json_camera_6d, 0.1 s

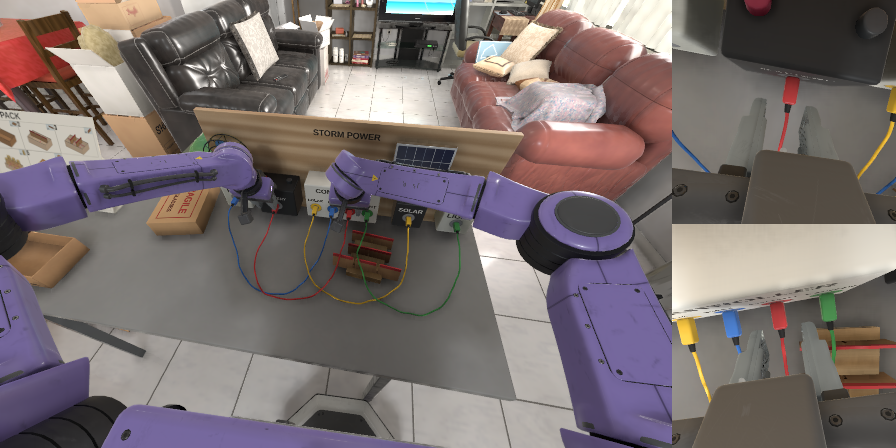R 40 -40 680, 7 27 96, 99 12 -10, 32. L -196 -60 699, 7 28 96, 99 12 -10, 32. Base. Camera 616, 0 -65 -76
{"right": {"position": [0.040, -0.040, 0.680], "rotation": [0.142, -0.954, 0.263, 0.988, 0.119, -0.103], "gripper": 0.032}, "left": {"position": [-0.196, -0.060, 0.699], "rotation": [0.143, -0.953, 0.268, 0.987, 0.118, -0.104], "gripper": 0.032}, "base": [0.000, 0.000, 0.000]}

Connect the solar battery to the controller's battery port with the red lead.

{"right": {"position": [0.055, -0.032, 0.604], "rotation": [0.142, -0.954, 0.265, 0.987, 0.118, -0.105], "gripper": 0.032}, "left": {"position": [-0.227, -0.056, 0.629], "rotation": [0.144, -0.952, 0.271, 0.987, 0.120, -0.104], "gripper": 0.032}, "base": [0.000, 0.000, 0.000]}
